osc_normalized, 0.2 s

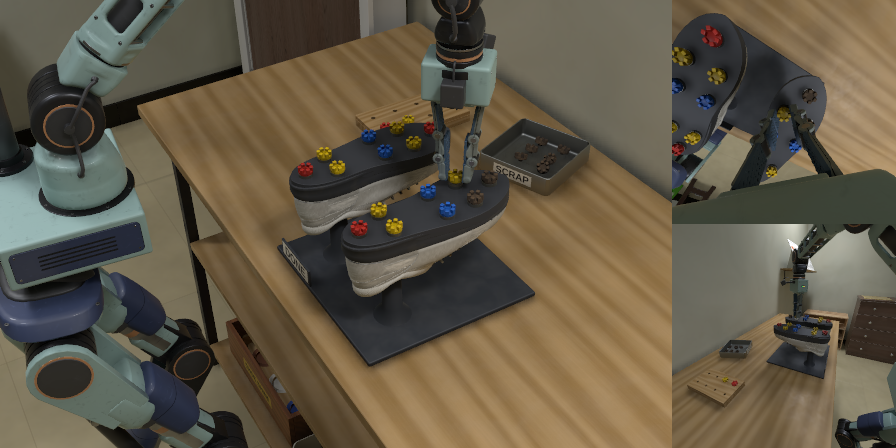R 540 -271 225, 0 0 -100, 79 -62 0, 22. Base. Camera -14 -1314 1044, 26 74 -62, 93 -37 -6

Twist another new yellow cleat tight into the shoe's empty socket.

[0.001, 0.000, -0.022, 0.001, 0.000, -0.014, 1.00, 0.000, 0.000, 0.000]
